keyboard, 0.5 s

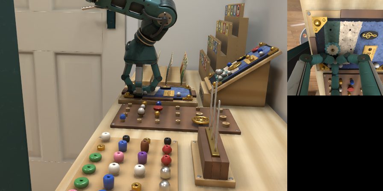R -5 239 861, 0 100 0, 81 0 -58, 7, tips 0 -12 136, 11 6 136, -10 6 135. Base. Camera 248, 0 27 96, 100 -2 0

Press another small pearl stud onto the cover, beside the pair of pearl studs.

> a2 f9 s1 x7 thumb 0 0 -1
